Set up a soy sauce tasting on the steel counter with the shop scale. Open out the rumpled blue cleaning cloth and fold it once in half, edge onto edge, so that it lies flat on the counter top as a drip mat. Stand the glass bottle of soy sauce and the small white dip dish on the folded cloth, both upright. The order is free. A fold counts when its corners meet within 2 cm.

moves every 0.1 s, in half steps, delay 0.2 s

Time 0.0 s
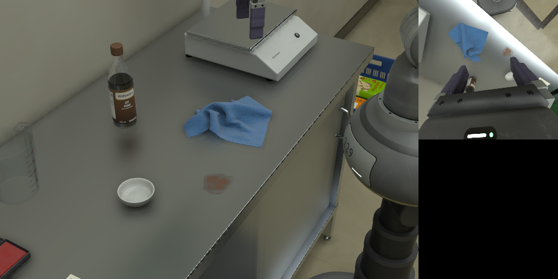C538 R523653542500600500522500402094e598559523

hold
R501504502500506500500
R502510506500516500500
R504524512500534500500
R505536518500550500500
R507548524500566500500
R508552526500574500500
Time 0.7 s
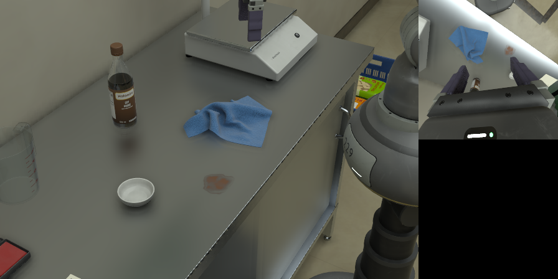C538 R524658545500600500499500400094e596559524

R508556529500580500500
R508556529500580500500
R509558530502580499500
R510556527502580499500
R510556527503580500500
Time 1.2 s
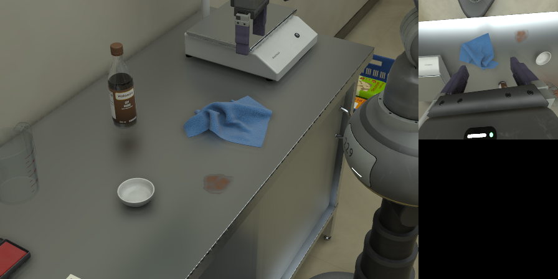C538 R525669550500600499446500416094e589561525

R508556529501580502500
R508558529501580502500
R509558530500580500500
R508556529500580500500
R508556529500580500494
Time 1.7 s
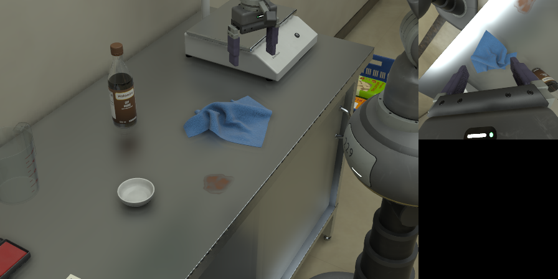C538 R527682557500600500407500464094e580565526

R508556529500580500500
R511556529502580499491
R510556527502578499500
R510556527500580500496
R508558529500580500500
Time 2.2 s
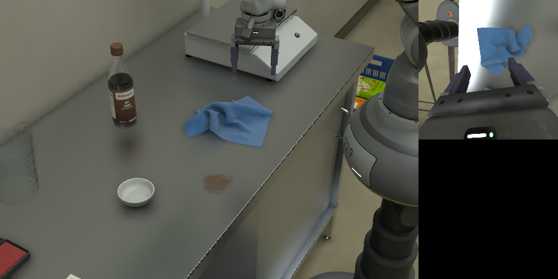C538 R529695563500600500403500526085e569571528

R509558530500580500497
R508556529500578500500
R510556527500580500496
R510554527500580500500
R508552526500580500496
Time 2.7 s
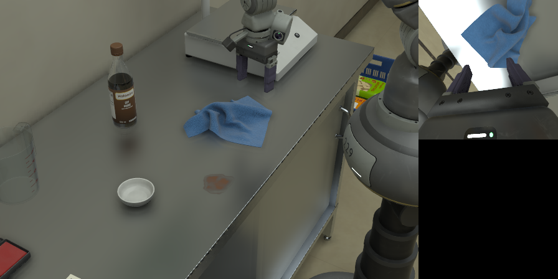C538 R531708570500600499437501578074e558579531

R506548523500578500500
R507544520502578499500
R505550518502562499500
R505562518501540502500
R504566517501518502500
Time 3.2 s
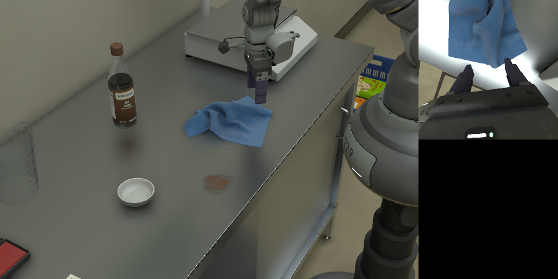C538 R533721575501600500496500600070e548589534

R504556509
R501538502
R499520498
R500508500
hold
